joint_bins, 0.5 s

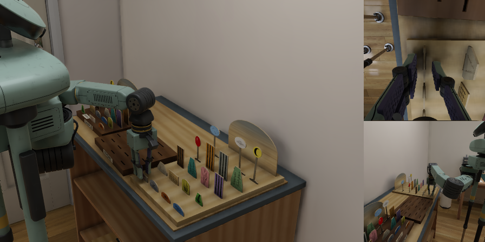R joints -68 94 77 141 77 95 25, 523 -14 60, 0 0 -100, 99 -16 0, 24. Torso joints 617. Base. Camera -196 -957 784, 62 66 -42, 73 -68 1

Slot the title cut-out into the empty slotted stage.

128 126 134 129 134 126 128 0 128 128 128 128
